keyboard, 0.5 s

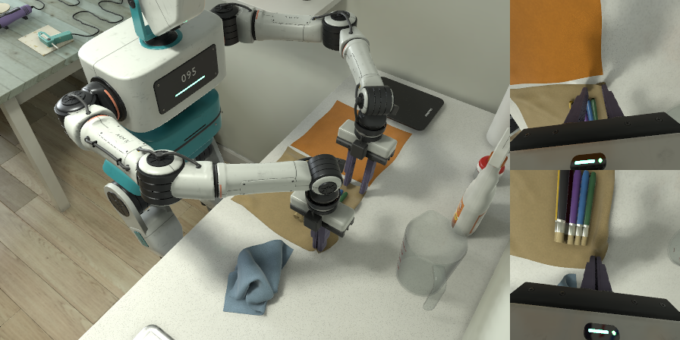R 125 912 603, 5 100 6, 79 0 -61, 2. L 232 902 773, -5 100 -6, 80 0 -60, 34. Base. Camera 1837, -2 74 68, 100 3 0

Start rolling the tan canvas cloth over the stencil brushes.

R> x2 L> a2 f9 s1 i1 l1
